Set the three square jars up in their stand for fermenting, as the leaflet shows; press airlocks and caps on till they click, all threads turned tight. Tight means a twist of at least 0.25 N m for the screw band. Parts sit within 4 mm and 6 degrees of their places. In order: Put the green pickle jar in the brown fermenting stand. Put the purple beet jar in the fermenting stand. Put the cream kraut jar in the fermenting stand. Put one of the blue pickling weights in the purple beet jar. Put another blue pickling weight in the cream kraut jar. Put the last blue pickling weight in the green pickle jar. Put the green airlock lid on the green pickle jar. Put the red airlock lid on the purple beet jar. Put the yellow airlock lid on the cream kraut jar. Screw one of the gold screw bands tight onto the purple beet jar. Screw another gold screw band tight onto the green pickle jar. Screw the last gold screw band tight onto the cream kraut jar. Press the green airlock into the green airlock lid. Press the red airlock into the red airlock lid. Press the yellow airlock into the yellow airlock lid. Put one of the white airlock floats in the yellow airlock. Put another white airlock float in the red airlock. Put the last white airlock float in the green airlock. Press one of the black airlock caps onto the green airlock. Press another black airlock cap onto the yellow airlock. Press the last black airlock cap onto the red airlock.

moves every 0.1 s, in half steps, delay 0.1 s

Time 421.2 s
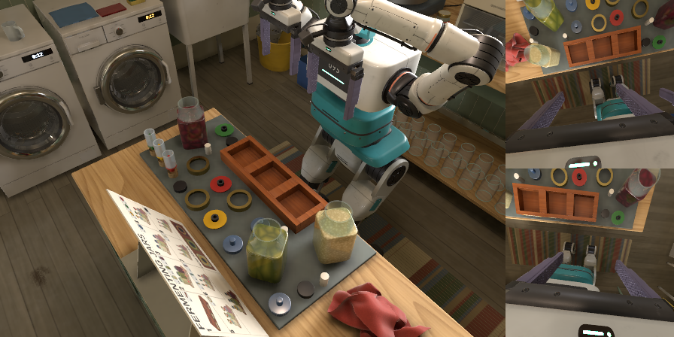C546 R514663513500600500445500583128e496611585 L542657453500600500445500583128e609613428

hold
B500500503
B500500512
B500500524
B500500535
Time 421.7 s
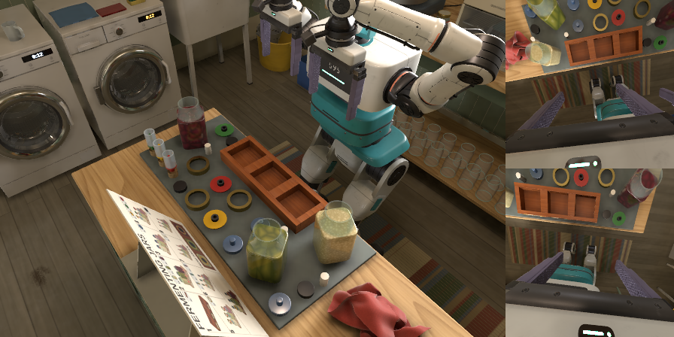C546 R514663512500600500443500582128e496611583 L544657452500600500443500582128e611613428

R501500498 L503500499 B500500545
B500500554
B500500562
B500500569
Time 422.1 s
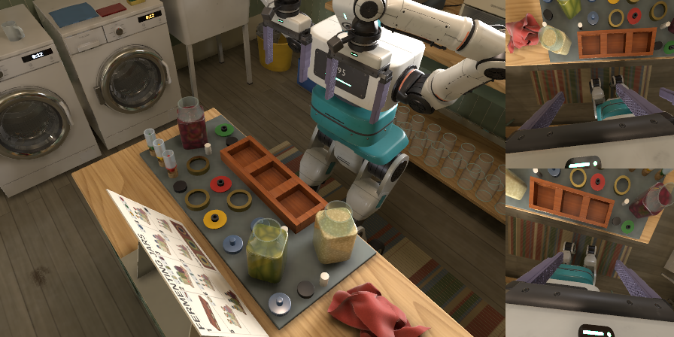C546 R518663501500600500431500573128e490611571 L557657447500600500431500573128e625613432

B500500573
B500500576
B500500576
B500500575
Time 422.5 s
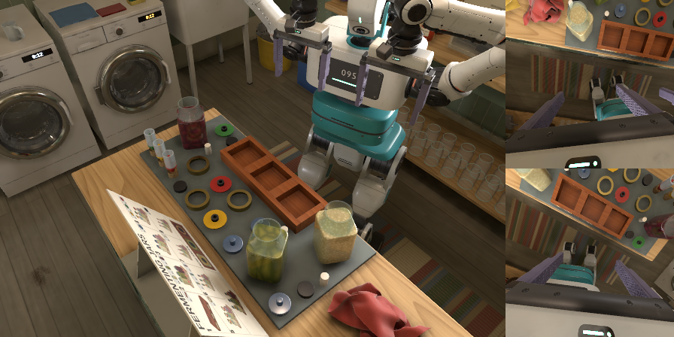C546 R528663486500600500417500555128e485611548 L578657442500600500417500555128e647613443

B500500572
B500500568
B500500561
L500500500 B500500553
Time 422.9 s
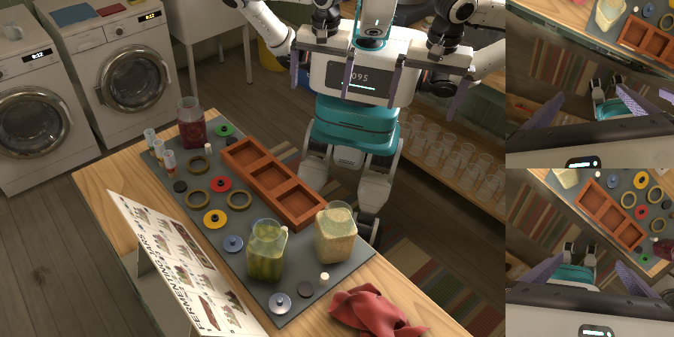C546 R541663474500600500406500534128e485611521 L600657443500600500406500534128e669613463

B500500544
B500500533
B500500522
L498500499 B500500511
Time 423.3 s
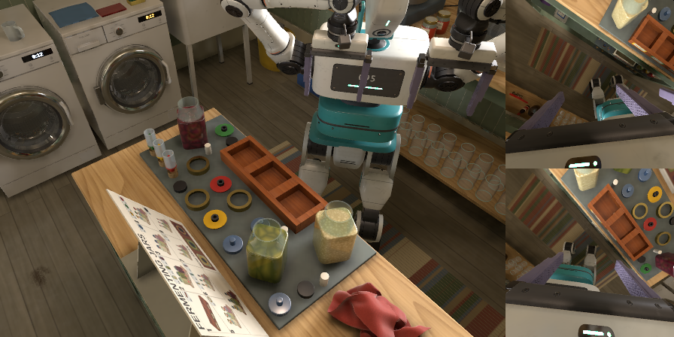C546 R548663469500600500403500524128e486611511 L609657445500600500403500524128e675613471

B506500503
L498500499 B520500499
B535500499
B546500500
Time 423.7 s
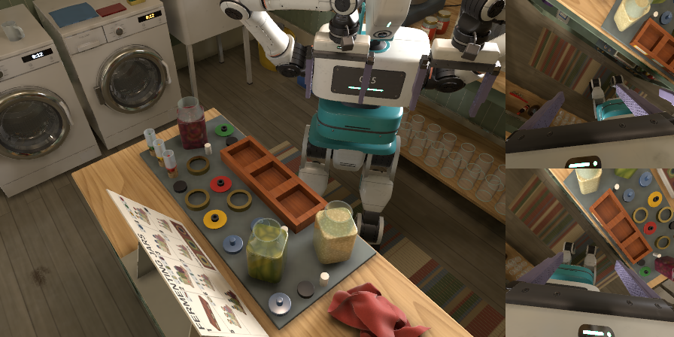C546 R547663465500600499403500523128e486611506 L609657440500600499403500523128e675613469

B549500501
B543500501
B530500500
B513500499
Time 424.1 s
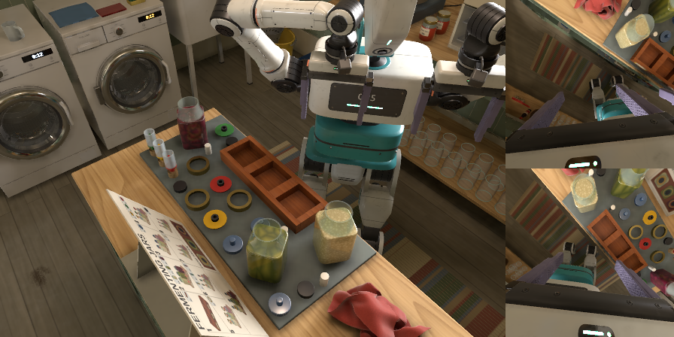C546 R542663444500600500403500523128e481611486 L604657419500600500403500523128e671613449

B501500495
B497500485
B499500472
R496502499 L497502497 B500500460
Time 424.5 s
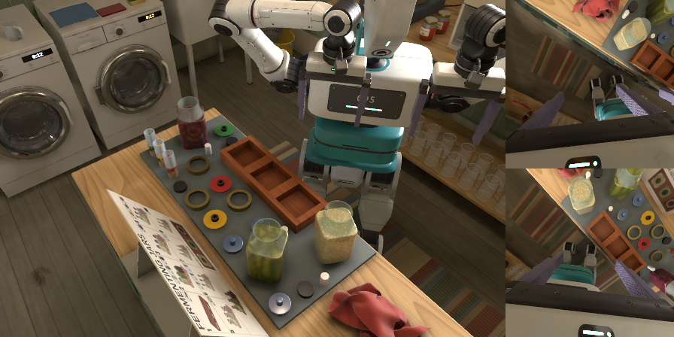C546 R540663445500600500403500526128e480611485 L601657418500600500403500526128e669613444

B500500450
B500500441
L499498502 B501500434
B501500429
